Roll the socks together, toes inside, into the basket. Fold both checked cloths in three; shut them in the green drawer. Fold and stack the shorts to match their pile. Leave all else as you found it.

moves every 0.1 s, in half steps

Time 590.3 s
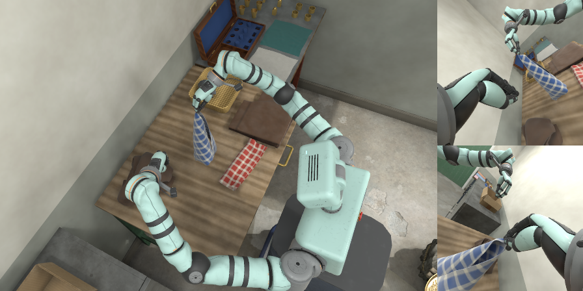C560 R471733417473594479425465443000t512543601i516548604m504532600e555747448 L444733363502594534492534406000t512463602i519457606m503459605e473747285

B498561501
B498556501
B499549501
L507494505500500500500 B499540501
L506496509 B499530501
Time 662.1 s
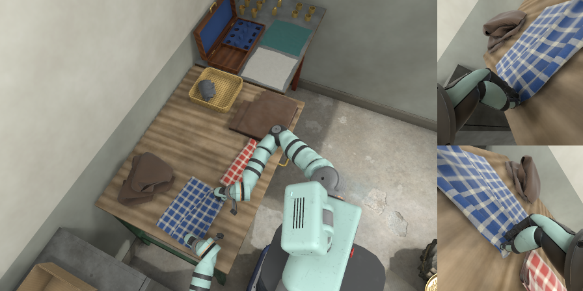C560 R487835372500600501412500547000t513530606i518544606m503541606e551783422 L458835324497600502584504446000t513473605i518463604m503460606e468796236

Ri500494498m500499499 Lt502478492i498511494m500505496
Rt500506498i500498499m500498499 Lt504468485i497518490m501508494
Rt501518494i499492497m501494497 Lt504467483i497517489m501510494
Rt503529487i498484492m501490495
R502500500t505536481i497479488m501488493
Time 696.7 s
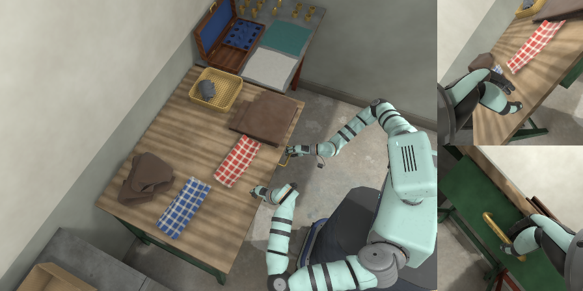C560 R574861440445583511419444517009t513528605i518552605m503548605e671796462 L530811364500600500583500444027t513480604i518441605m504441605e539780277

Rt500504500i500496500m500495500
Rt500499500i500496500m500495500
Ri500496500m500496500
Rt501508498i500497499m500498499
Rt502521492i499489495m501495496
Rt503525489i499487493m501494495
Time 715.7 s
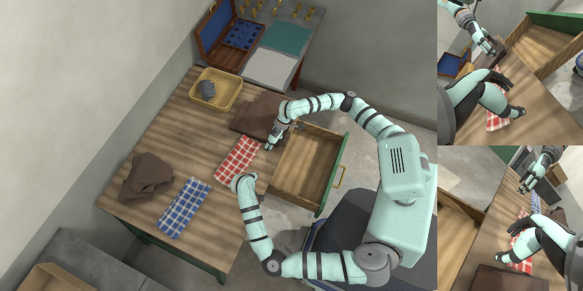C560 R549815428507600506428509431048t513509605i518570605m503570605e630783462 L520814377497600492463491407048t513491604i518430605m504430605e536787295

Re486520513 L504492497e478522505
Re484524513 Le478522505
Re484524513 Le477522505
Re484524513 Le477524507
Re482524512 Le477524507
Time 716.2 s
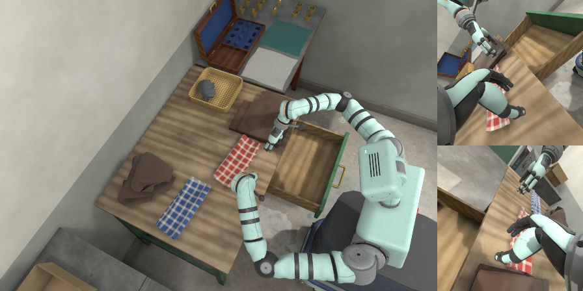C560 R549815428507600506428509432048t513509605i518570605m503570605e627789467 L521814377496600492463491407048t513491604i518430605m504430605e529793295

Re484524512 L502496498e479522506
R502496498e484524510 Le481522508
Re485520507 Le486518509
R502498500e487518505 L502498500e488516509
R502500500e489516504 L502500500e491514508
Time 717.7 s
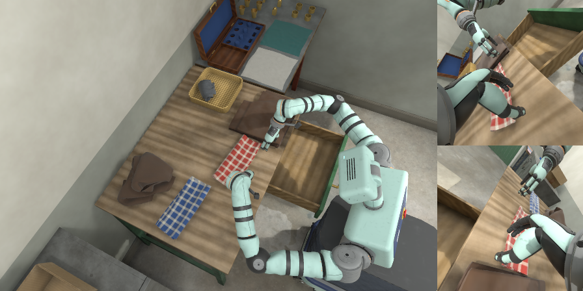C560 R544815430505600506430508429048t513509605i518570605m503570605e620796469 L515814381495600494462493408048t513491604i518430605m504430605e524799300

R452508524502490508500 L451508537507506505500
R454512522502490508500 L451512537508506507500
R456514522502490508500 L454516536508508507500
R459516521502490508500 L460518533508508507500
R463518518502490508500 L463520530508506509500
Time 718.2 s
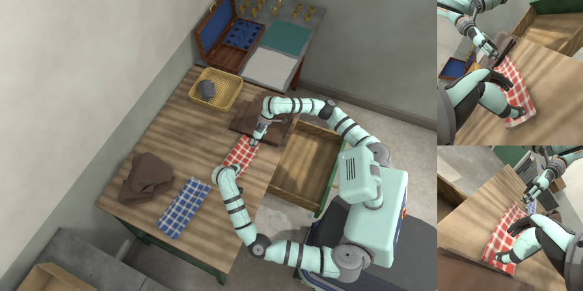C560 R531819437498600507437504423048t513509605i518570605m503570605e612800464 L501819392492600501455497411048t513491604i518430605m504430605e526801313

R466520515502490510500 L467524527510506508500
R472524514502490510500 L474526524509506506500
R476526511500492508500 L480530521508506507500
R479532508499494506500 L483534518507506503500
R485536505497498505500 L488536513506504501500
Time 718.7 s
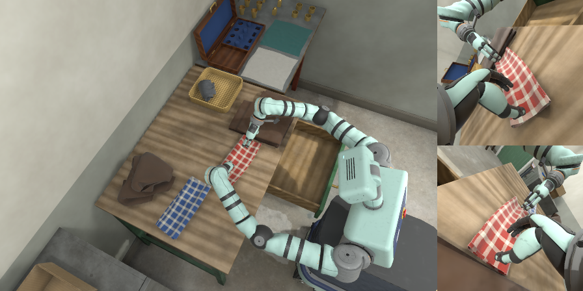C560 R522827441490599506443500418048t513509605i518570605m503570605e607805460 L493827399488599508450501414048t513491604i518430605m504430605e528803322

R490534500497500505500 L493534508504502499500
R494526499 L497526505504500499500
R498512498 L500512502
hold
hold
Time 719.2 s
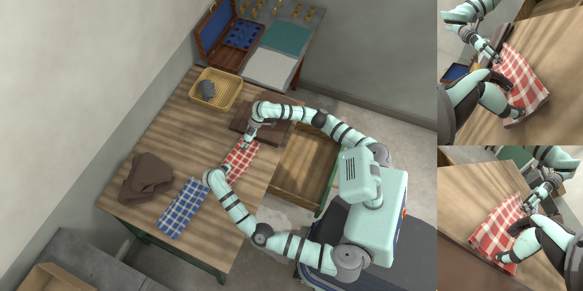C560 R520833441488599505444497417048t513509605i518570605m503570605e606809459 L492834401489599511449504414048t513491604i518430605m504430605e530806324

R502498498498500500500
hold
L503498495
hold
hold
hold
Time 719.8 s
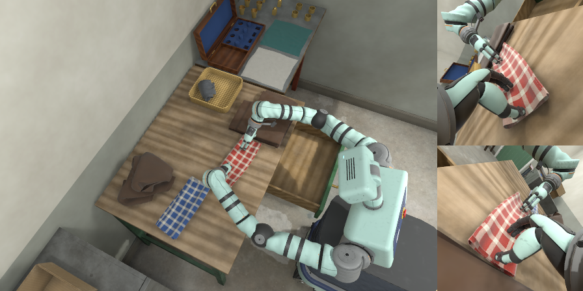C560 R520834441488599504444496417048t513509605i518570605m503570605e606810459 L492834401488599511449504414048t513491604i518430605m504430605e529806323

hold
R502500500 L504500497
R502504500 L504502497
R502504498 L504504497
R502502498
L502500498
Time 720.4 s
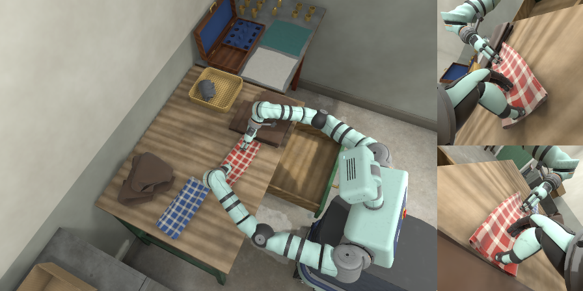C560 R520834441488599504444497417049t512509604i518570605m503570605e606810458 L492835401488599511449504414048t512491604i518430605m504430605e530806323

hold
hold
Rt501504500i500497500m500497500 Lt501496500i500503500m500503500
R499504496t501506500i500495500m500495500 L504502501t501494500i500505500m500505500
R496504493i500495500 L505502505i500505500
R496502493i500495500m500495500 L505502505i500505500m500505500
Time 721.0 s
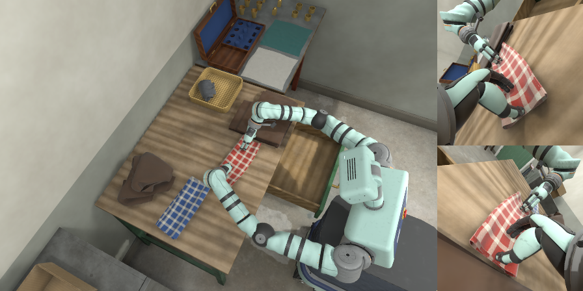C560 R519834441488599504444497418043t512510604i518566605m503566605e606810458 L492835401488599511449504414042t512489604i518435605m504434605e530806324

R496502493t501505500i500495500m500495500 L505502503t501495500i500505500m500505500
R496504493t501505500i500496500m500495500 L505502503m500505500
R496504493t501500500i500496500m500495500 L505502505i500504500m500505500
R496504493i500496500m500495500 L505502505t501495500i500504500m500505500
R496502493i500496500m500495500 L505504503t501495500i500504500m500505500
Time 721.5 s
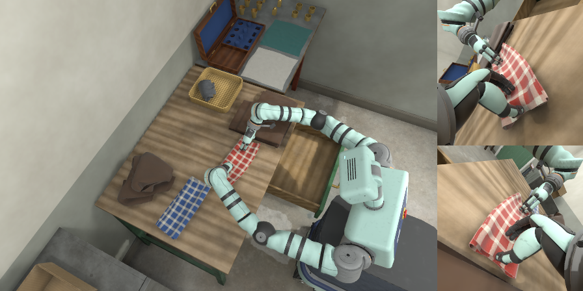C560 R518835439488599504444497418037t512509604i518559605m503559605e605810457 L493835403488599511449503414034t511488604i518441605m504442605e530806325

R496502493i500496500m500495500 L505502503t501495500i500504500m500505500
R496504493t501502500i500496500m500495500 L505502505t501494500i500504500m500505500
R496504493i500496500m500495500 L507502505i500504500m500505500
R496504493i500496500m500495500 L507502503t502494500i500504500m500505500
R496502493i500496500m500495500 L505502503t502494500i500504500m500505500
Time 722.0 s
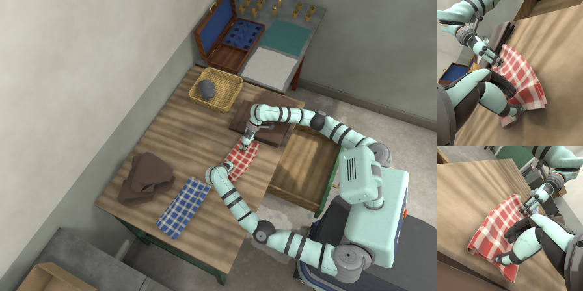C560 R517835438488599504444497418033t511507604i518553605m503551605e603810456 L494835404488599511449503414024t511485604i518447605m504449605e531806326

R496504493i500496500m500495500 L505502505t502494500i500504500m500505500
R498504492i500496500m500495500 L505502505t502493500i500504500m500505500
R499502494i500495500m500495500 L505502503t502493500i500504500m500505500
Ri500495500m500495500 Lt502493500i500504500m500505500
R499504496i500495500m500494500 L502504500t501493500i500505500m500506500
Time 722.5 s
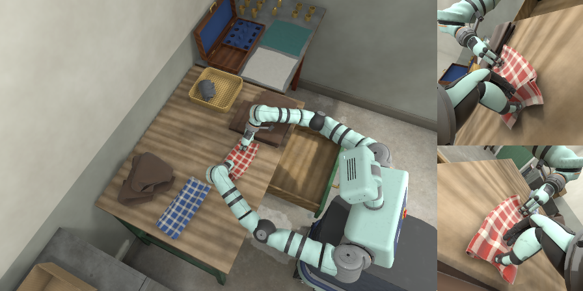C560 R517835437488599504443497418027t511506604i518547606m503544606e603810456 L495835406488599511449504414013t511480605i518453605m504455606e531806327

Ri500494500m500494500 Lt501497499i500505500m500506499
Ri500494499 L502504498t501497499i500506499m500506499
Ri500493498 Li500506499m500501499
R500504498500500500500t502512500m501497499 Li500506499
Rt503525497i499489495m501494496 Lt501495500i499502500m500502499
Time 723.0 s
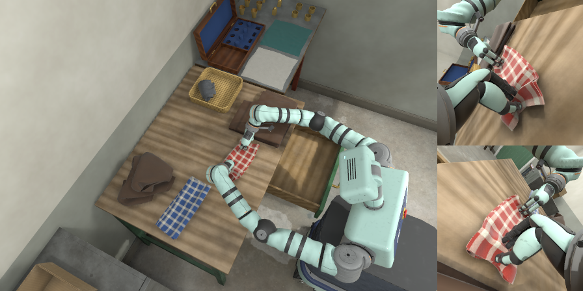C560 R517835437488599504443497418018t511508604i518539604m503537605e603810456 L495834406488599511449504414010t511480605i518458606m504458606e531806327

Rt504537491i498483491m501490494 Lt502483496i498508496m500507497
Rt505536488i496482490m501491494 Lt504471490i498516492m501511495
R502502498t505531488 Lt505464484i498521488m501513492
Ri497484490
Rt505531487 Lt506466484i498519489m502513492
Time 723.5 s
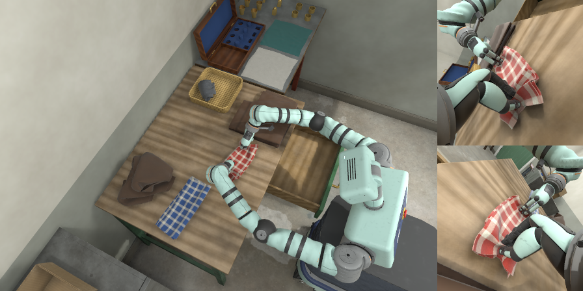C560 R517835436488599504443497418000t511521604i517534602m504534603e603810456 L495834406488599511449504414002t511476604i517461604m503460605e531806327

Rt505532487
Lt506466484m501513493
Li497520489
Ri497484489 L501504496t506465484
R500500500 L501502496i497520488
Lt506463483
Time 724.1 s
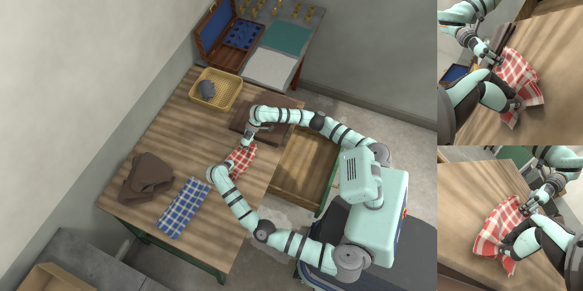C560 R516835437488599504443497418000t511523604i517535603m504534604e603810456 L495834406488599511449504414002t511476604i518463604m503461606e531806327

Li497520488
L501500496
R502500498
hold
Ri497483489
L501500496
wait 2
R504494497 L503496495
R504488497 L505490495
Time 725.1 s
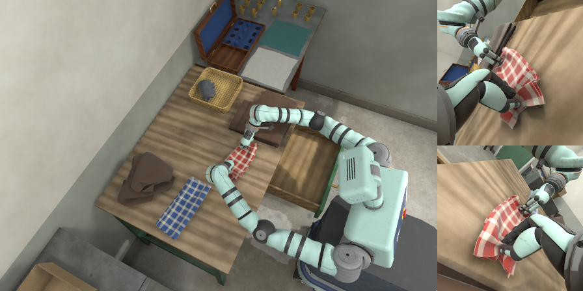C560 R517834436488599504443497418000t511523604i517535603m504535604e603810456 L495834406488599511449504414001t511475605i518462604m503461606e531806327

R505480497500498500500 L509482494498500500500
R507474494 L511476494
R509470494500498502500 L513472495
R509470496 L513472495
R507472496502498498500 L513472495498500500500
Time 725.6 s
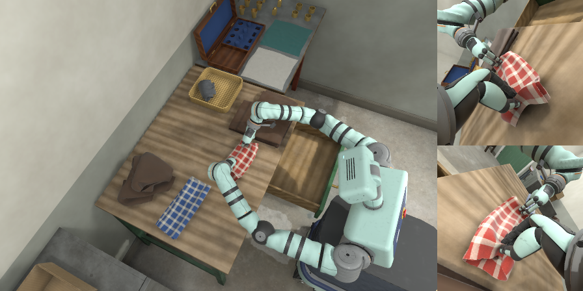C560 R518827436488599504445497417000t511523604i517535603m504535604e603807457 L498827405488599510449503414001t511475605i518462604m503461606e530804325

R507472494502496498500 L513472495
R509472494502496500500 L513472495498500502500
R511472494502498500500 L515472495498498502500
R509472494502498498500 L515472495498498500500
R507476496502498498500 L513476495
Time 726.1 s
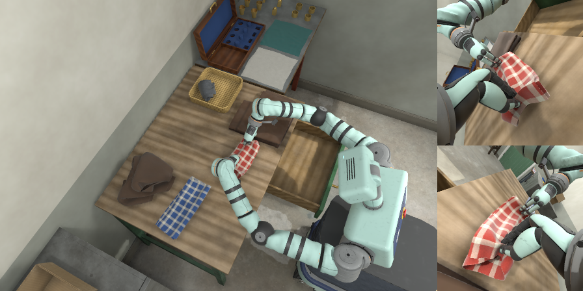C560 R520820435489599506447499415000t511523604i517535603m504535604e603802457 L501820404487599508450500413001t511475605i518462604m503461606e529801324

R507482496 L509480496498500500500
R507486496502498500500 L507484496
R504490497 L507490496
R502494498500500500500
hold
L502498498
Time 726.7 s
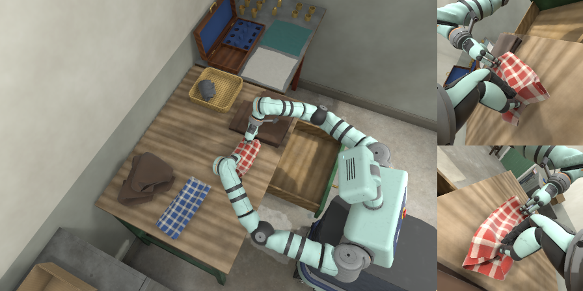C560 R521818435489599506448500415000t511523604i517535603m504535604e603800457 L502818404486599507450500413001t511475605i518462604m503461606e529800324

hold
hold
R504498497
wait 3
R511496496 L513494493
R523494491 L524492487500498500500
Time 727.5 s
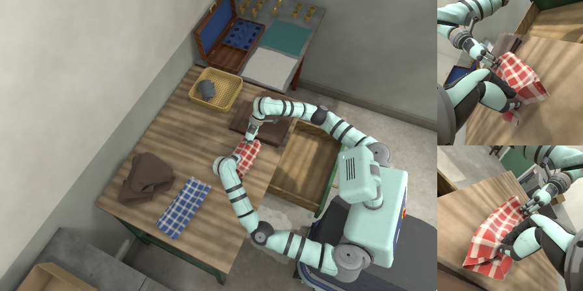C560 R522818434490599506448500415000t511523604i517535603m504535604e604801458 L503818404486599507450500413001t511475605i518462604m503461606e529800323

R534490487500498500500 L536490484
R541488483500496500500 L543490481500498500500
R548490484500496500500 L549492481
R550492485 L554494483500498500500
R550494487500498500500 L556492484
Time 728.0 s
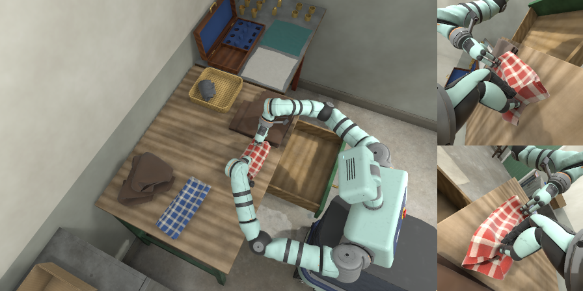C560 R533817431489599507450500414000t511523604i517535603m504535604e612802464 L515816400485599507452499412001t511475605i518462604m503461606e526804315

R551492489500496500500 L554494485500498498500
R551494491500496500500 L552496487
R551496491500496500500 L553496489
R552496493500496500500 L553498491500498498500
R552498495 L554498493
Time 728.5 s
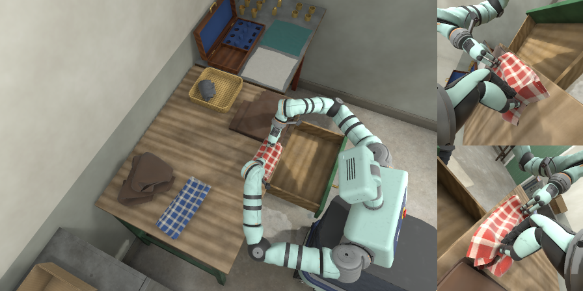C560 R547816429487599507452500412000t511523604i517535603m504535604e623802470 L529816397485599507454499411001t511475605i518462604m503461606e525805310

R553500499500498500500 L556500496500500500500
R555502501 L557502498
R556502505500498500500 L558504502500500500500
R557504508 L558504504
R557506510500498500500 L559506506
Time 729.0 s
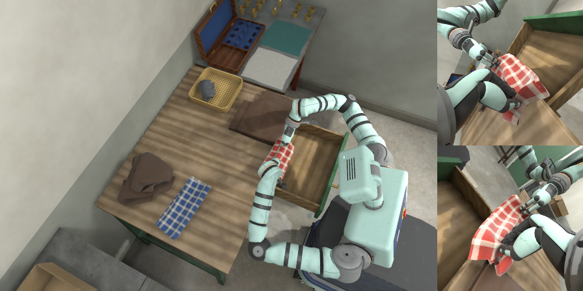C560 R562817430486599507453500412000t511523604i517535603m504535604e638801474 L545817398485599507454499411001t511475605i518462604m503461606e526805311

R555508511500498502500 L557508508
R552510514 L553508511502500500500
R550510516500498500500 L550508514502498502500
R546510517502496500500 L546510515
R543512520 L543512520
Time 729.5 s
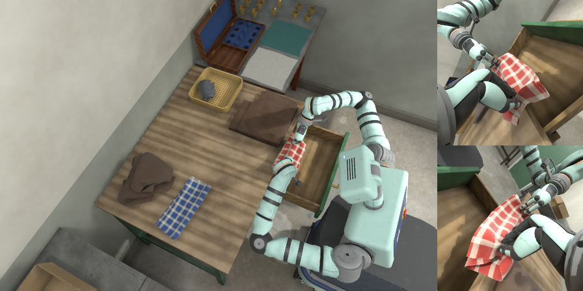C560 R576821435484598508455500411000t511523604i517535603m504535604e656798475 L559821402484598507455499411001t511475605i518462604m503461606e527806318

R544516523 L544518523
R545522527500500500500 L544522525e520522539
R545526529e557504490 L545526527500500502500
R543530530 L543530530
R536534527500500500500 L536532527
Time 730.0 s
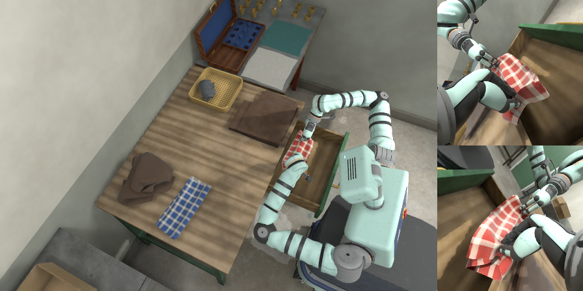C560 R587828443483598508455499410000t511523604i517535603m504535604e673798473 L571828410483598507455499411001t511475605i518462604m503461606e532810328

R529536522 L527534521502500502500
R522538516502500500500 L517538513
R512538510 L508538509
R505542505502500500500 L505542505
R503546504502500502500 L503546504502500502500
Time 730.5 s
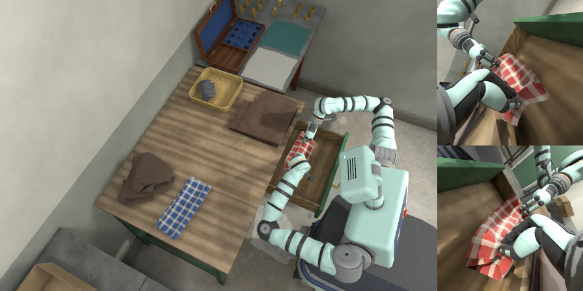C560 R592840448482598508455499410000t511523604i517535603m504535604e679807471 L575840415483598508455499411001t511475605i518462604m503461606e536818331

R501548504 L498548502
R500544502 L498546502
R498536502 L496538501500500502500
R496526501502500502500 L496526499
R498512500 L498512498
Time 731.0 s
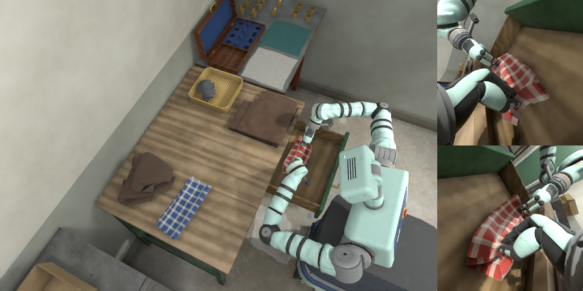C560 R591852449482598509455500410000t511523604i517535603m504535604e679815469 L574852416481598508455499411001t511475605i518462604m503461606e538826329

R502500498
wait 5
L500496498
hold
hold
hold
hold
R500500500 L498500498
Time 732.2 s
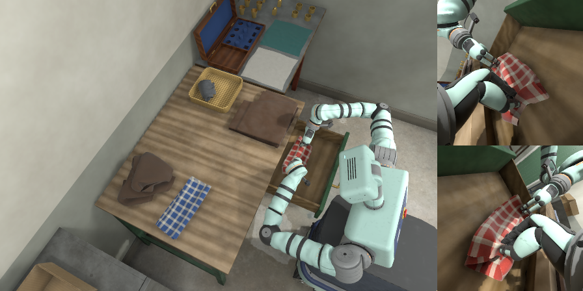C560 R591852449481598509455500410000t511523604i517535603m504535604e679815469 L574852416481598509455499411001t511475605i518462604m503461606e539826329

R498504502 L496506499502500500500
R496510503498500500500 L496510501e507518496
R496512503 L494512501
R496514503 L494514501502500500500
R494516501 L494516501
